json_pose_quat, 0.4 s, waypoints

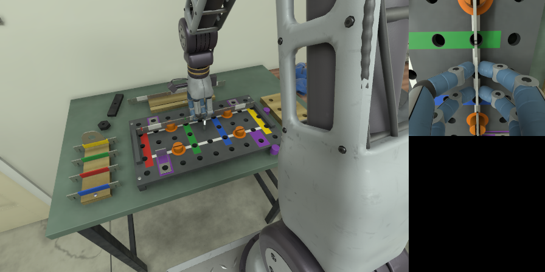R 765 9 37, 0 0 -100, 100 0 0, 2, tips 18 -9 145, 18 9 146, -18 9 146, -18 -9 145. Camera 300 163 461, 64 -23 -73, -34 -94 0
{"arm": {"position": [0.765, 0.009, 0.037], "rotation": [0.001, 0.707, 0.707, 0.000], "gripper": 0.002, "thumb": [0.018, -0.009, 0.145], "index": [0.018, 0.009, 0.146], "middle": [-0.018, 0.009, 0.146], "ring": [-0.018, -0.009, 0.145]}}

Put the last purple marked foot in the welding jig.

{"arm": {"position": [0.765, 0.009, 0.039], "gripper": 0.016, "thumb": [0.018, -0.016, 0.146], "index": [0.018, 0.017, 0.146], "middle": [-0.018, 0.017, 0.146], "ring": [-0.018, -0.016, 0.146]}}
